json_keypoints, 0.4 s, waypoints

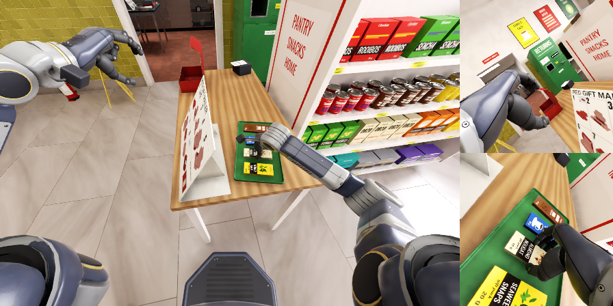R 551 -126 822, 0 0 -100, 100 -5 0, 42, tips 16 21 124, 21 78 125, 4 78 125, -13 77 122, -28 74 109. L 549 255 1183, 67 -24 -71, -66 24 -71, 62, tips 15 -8 124, 24 -85 125, 6 -85 125, -10 -41 66, -21 -39 60. Base. Head 0 50. Camera 110 1 1346, 64 0 -77, 0 -100 0
{"right": {"points": [550.7, -125.6, 941.6, 520.0, -124.4, 821.5, 581.8, -127.3, 821.6], "thumb": [16.0, 20.9, 123.8], "index": [21.2, 77.9, 125.1], "middle": [3.8, 77.9, 125.2], "ring": [-12.6, 77.2, 121.6], "little": [-27.7, 73.8, 109.2]}, "left": {"points": [468.6, 283.7, 1267.7, 521.4, 264.7, 1154.0, 575.8, 245.0, 1212.1], "thumb": [15.0, -8.2, 124.5], "index": [23.5, -85.1, 125.3], "middle": [6.1, -85.3, 125.4], "ring": [-9.7, -40.7, 66.3], "little": [-21.3, -39.3, 59.7]}, "base": [0.0, 0.0, 0.000], "head": [-0.002, 0.872]}

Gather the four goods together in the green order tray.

{"right": {"points": [550.7, -125.4, 967.9, 527.3, -124.5, 847.9, 574.7, -126.7, 848.0], "thumb": [17.0, 51.0, 114.8], "index": [20.2, 58.9, 122.1], "middle": [4.1, 67.5, 122.9], "ring": [-12.4, 72.5, 120.9], "little": [-27.7, 73.7, 109.3]}, "left": {"points": [468.6, 283.6, 1267.8, 521.3, 264.7, 1154.0, 575.8, 245.0, 1212.2], "thumb": [14.6, -8.2, 124.3], "index": [23.5, -85.2, 125.3], "middle": [6.0, -85.4, 125.5], "ring": [-9.8, -40.7, 66.4], "little": [-21.1, -39.3, 59.8]}, "head": [-0.004, 0.871]}
